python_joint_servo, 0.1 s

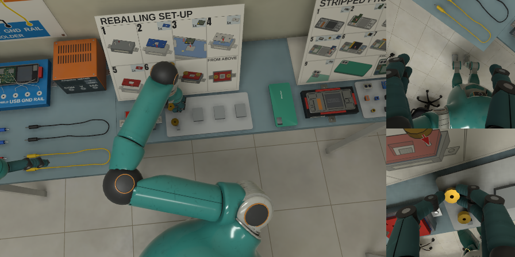R joints 157 -16 118 110 74 87 -105, 501 -244 24, 1 0 -100, -68 -73 -1, 17, tips 0 -17 145, 12 16 147, -12 17 146. L joints 164 70 -87 85 -54 115 -34, 468 194 274, 0 0 -100, 0 -100 0, 126, tips 0 75 145, 12 -74 147, -12 -74 147. Torso joints 278. Base. Camera 162 -96 987, 23 -16 -96, -58 -81 0
right.servo_j([2.738, -0.284, 2.052, 1.922, 1.290, 1.514, -1.837])
right.gripper.move(0.017)
right.move_thumb(0.000, -0.017, 0.145)
right.move_index(0.012, 0.016, 0.147)
right.move_middle(-0.012, 0.017, 0.146)
left.servo_j([2.864, 1.225, -1.516, 1.484, -0.950, 2.010, -0.591])
left.gripper.move(0.126)
left.move_thumb(0.000, 0.075, 0.145)
left.move_index(0.012, -0.074, 0.147)
left.move_middle(-0.012, -0.074, 0.147)
torso.move(0.278)
base.move(0.000, 0.000, 0.000)

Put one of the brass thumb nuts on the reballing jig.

right.servo_j([2.744, -0.282, 2.047, 1.918, 1.282, 1.521, -1.835])
right.gripper.move(0.002)
right.move_thumb(0.000, -0.005, 0.141)
right.move_index(0.012, 0.006, 0.143)
right.move_middle(-0.012, 0.007, 0.143)
